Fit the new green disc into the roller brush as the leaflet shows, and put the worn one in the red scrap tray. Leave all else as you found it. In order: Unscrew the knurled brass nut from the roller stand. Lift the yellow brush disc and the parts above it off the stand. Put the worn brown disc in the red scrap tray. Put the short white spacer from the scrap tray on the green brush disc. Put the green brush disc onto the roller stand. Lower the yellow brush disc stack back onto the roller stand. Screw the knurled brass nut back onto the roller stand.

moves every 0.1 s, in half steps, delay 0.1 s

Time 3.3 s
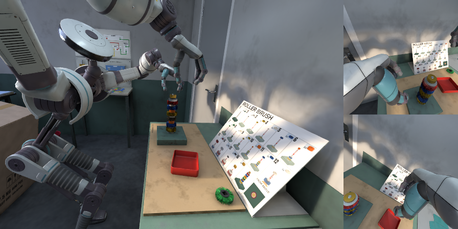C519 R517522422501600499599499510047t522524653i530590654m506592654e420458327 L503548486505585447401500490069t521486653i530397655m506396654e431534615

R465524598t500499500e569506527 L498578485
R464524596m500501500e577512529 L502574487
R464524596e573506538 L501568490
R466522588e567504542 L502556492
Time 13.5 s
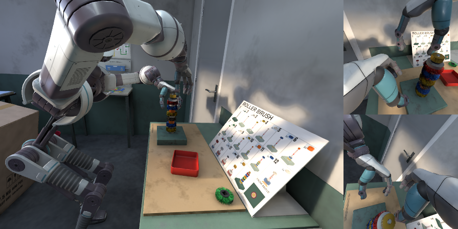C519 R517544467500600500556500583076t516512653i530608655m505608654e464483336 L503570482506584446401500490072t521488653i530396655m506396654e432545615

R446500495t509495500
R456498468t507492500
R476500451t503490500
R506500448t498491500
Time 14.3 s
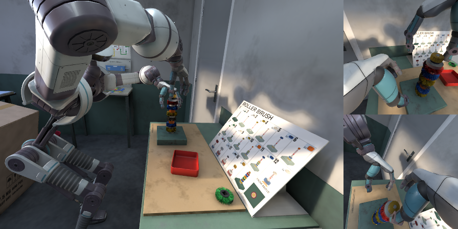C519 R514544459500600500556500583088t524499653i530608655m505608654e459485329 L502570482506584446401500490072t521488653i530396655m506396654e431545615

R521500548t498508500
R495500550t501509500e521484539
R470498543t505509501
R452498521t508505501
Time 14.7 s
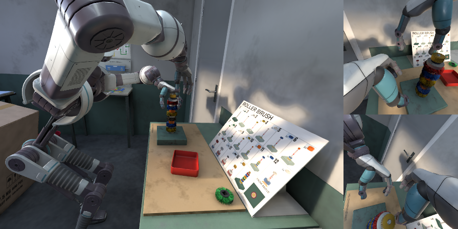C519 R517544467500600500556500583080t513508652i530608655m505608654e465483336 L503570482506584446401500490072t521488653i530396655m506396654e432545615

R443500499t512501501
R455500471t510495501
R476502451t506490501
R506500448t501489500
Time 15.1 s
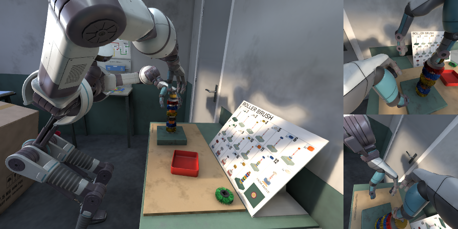C519 R507544464500600500556500583074t528514654i530608655m505608654e460481333 L502570482506584446401500490072t521488653i530396655m506396654e431545615

R532502456t497491500
R548502479t494494499
R553502503t492500500
R543500530t492505500e532500530
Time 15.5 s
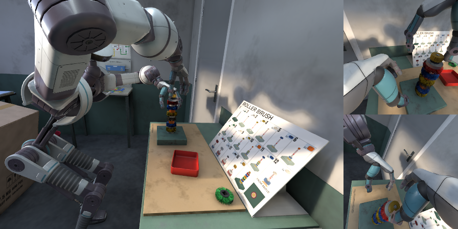C519 R515544459500600500556500583089t524499653i530608655m505608654e460485330 L502570481506584446401500490072t521488653i530396655m506396654e432545615

R524500549t495508500
R496500551t499510500
R468498544t504509501
R450498522t508506501
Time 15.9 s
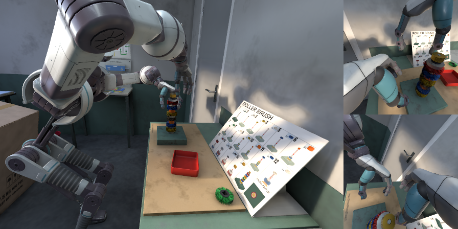C519 R516544468500600500556501583077t511510652i530608655m505608654e465482337 L503571482506584446401500490072t521488653i530396655m506396654e432545615

R445498498t512501502
R457500470t510495501
R476502451t506490501
R505502446t501489500
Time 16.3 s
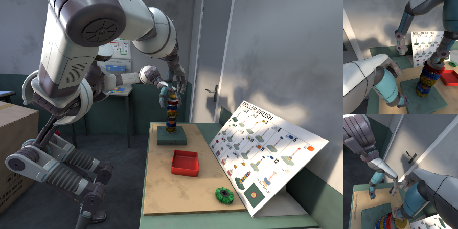C519 R507543465500600500556500583072t528515654i530608655m505608654e460481333 L502570482506584446401500490072t521488653i530396655m506396654e431545615

R532502456t497489500
R548502479t493493499
R554502505t491499499e524514514
R543500530t492504500
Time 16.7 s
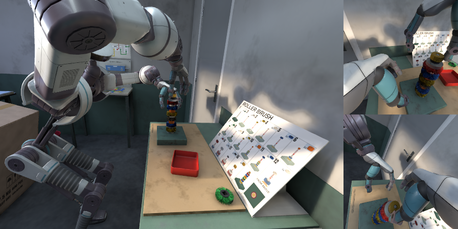C519 R515544459500600500556500583089t524499653i530608655m505608654e460485330 L502570481506584446401500490072t521488653i530396655m506396654e432545615

R523500547t495508500
R496498551t500508500
R468498544t504508501
R452498521t508506501
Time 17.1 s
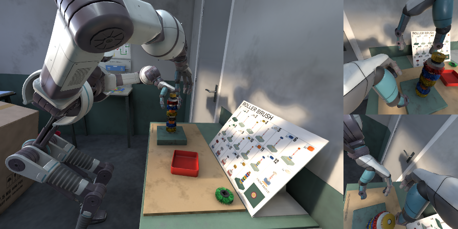C519 R516544468500600500555500583078t511510652i530608655m505608654e465482338 L503570482506584446401500490072t521488653i530396655m506396654e432545615

R445498498t512501502
R455500471t511495501
R475502450t507489500
R505502446t502488500
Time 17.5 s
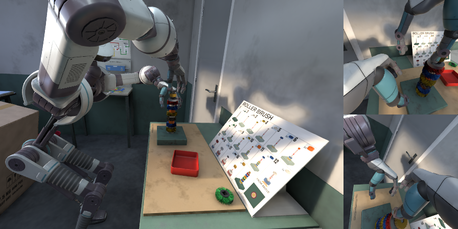C519 R508543466500600500556500583071t526516654i530608655m505608654e461480335 L502570482506584446401500490072t521488653i530396655m506396654e431545615

R532502456t497489500
R548502479t494494500e511522491
R552502506t493499500e524512514
R540500516t494503500
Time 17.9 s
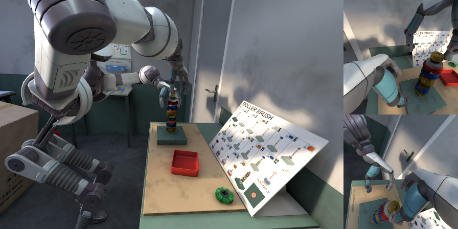C519 R515543459500600500556500583089t524498653i530608655m505608654e460485330 L503570481506584446401500490072t521488653i530396655m506396654e432545615

R522500513t495508500
Rt499508500
Rt500507500
Rt502505500
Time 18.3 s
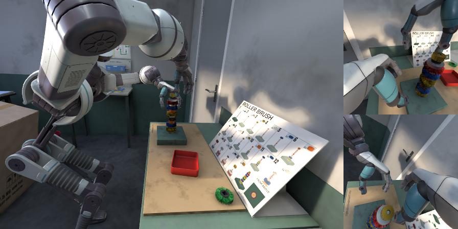C519 R518543461500600500556500583081t519507653i530608655m505608654e462485332 L503570482506584446401500490072t521488653i530396655m506396654e431545615

hold
Rt503502500
hold
Rt503500501
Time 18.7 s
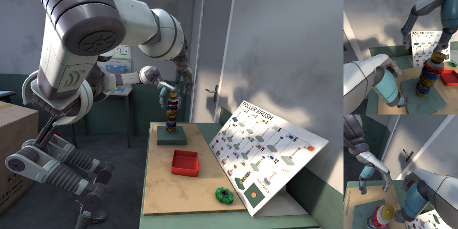C519 R518543461500600500556500583078t520510653i530608655m505608654e462485332 L503570482506584446401500490072t521488653i530396655m506396654e431545615

Rt503499501
R499500505
R499500526t503498500
R496498544
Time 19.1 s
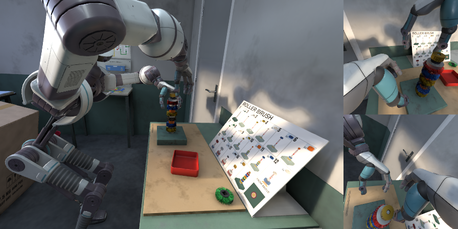C519 R518543461500600500556500583078t520509653i530608655m505608654e462485332 L503570482506584446401500490072t521488653i530396655m506396654e432545615

R479500547t505499500
R460500535t507498500
R448498507t507494500
R451498480
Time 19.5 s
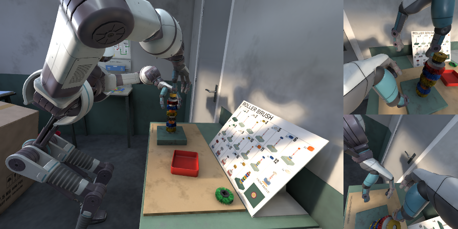C519 R513543470500600499556501583077t523511653i530608655m505608654e464480338 L503570482506584446401500490072t521488653i530396655m506396654e431545615

R470500457t500494500
R494502450t498496500e480526454
R520502456t497498500
R540500469t496500500
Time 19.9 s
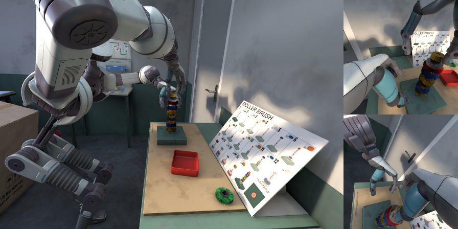C519 R509543460500600500556499583084t526503653i530608655m505608654e458483330 L502570482506584446401500490072t521488653i530396655m506396654e431545615

R550500494t495503500
R548500518t496505500
R531500540t498507500
R510502552
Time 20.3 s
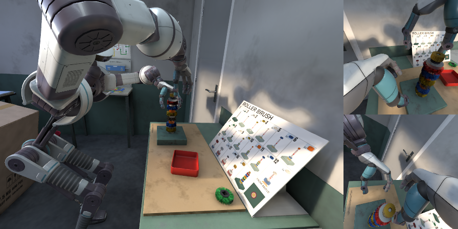C519 R518543462500600500556500583083t517505653i530608655m505608654e463484333 L503570482506584446401500490072t521488653i530396655m506396654e432545615

R484500551t504505501
R465498539t505502501
R450494522t506499501e492484507
R446486506
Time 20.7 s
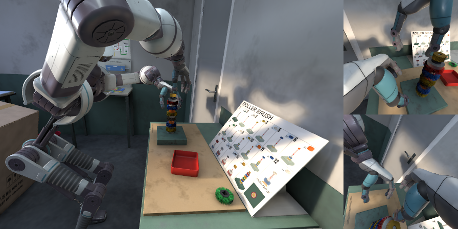C519 R513543470500600500556500583077t521510653i530608655m505608654e464480339 L503570482506584446401500490072t521488653i530396655m506396654e431545615

R452476493t501498500
R461468486t499498500
R477476481
R495484475
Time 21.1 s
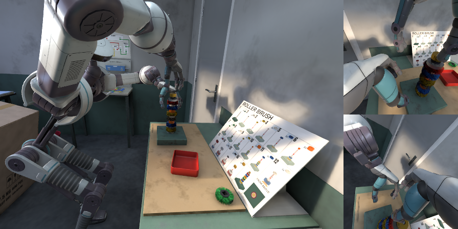C519 R504537468501600500556500583079t522508654i530608655m505608654e459477335 L502570482506584446401500490072t521488653i530396655m506396654e431545615

R505488462502504503500
R509486448505510504500
R507494438509518507500
R507500433513524511500
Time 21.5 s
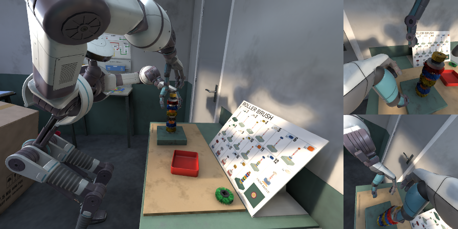C519 R505535458498600504562498579080t521508654i530608655m505608654e453481326 L503570482506584446401500490072t521488653i530396655m506396654e431545615

R507506433514528512500e462544436
R510508431514530512500e462546439 L501500497
R509508429514532512500e457546442 L503502489
R508506430514532512500 L504502475
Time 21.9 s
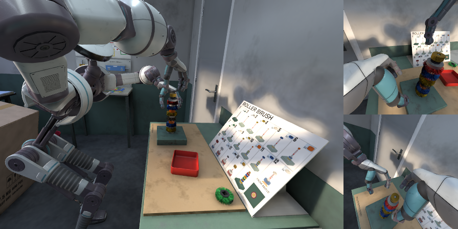C519 R506536444491598516577496563080t521508654i530608655m505608654e444491313 L503570481506584446401500490072t521488653i530396655m506396654e432545614

R508506430514530512500 L505500450
R508508430514530512500 L508500430
R508516435514530512500 L510502422e583494444
R507528445516528511500 L510502422e579492442
